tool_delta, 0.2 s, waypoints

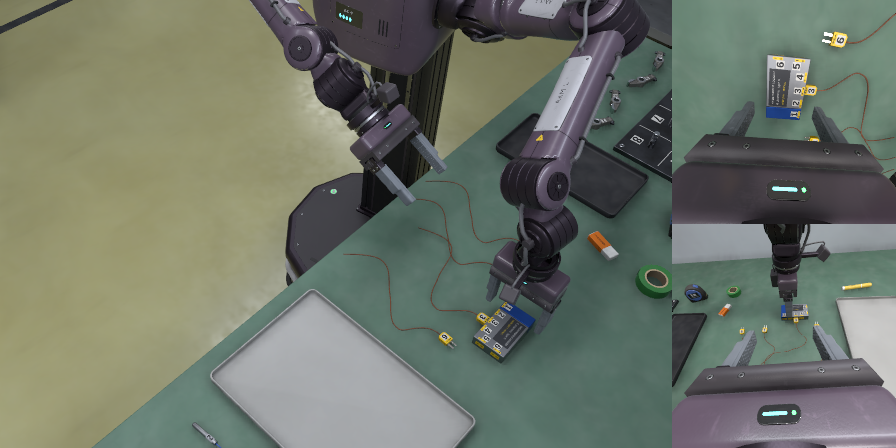R 160 855 809, 67 51 -54, -63 0 -78, 82. L 319 1003 659, 0 100 0, -75 0 66, 84. Camera 1059, 2 77 64, 100 -2 0

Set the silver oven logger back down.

R500500500 L500501462500500500500
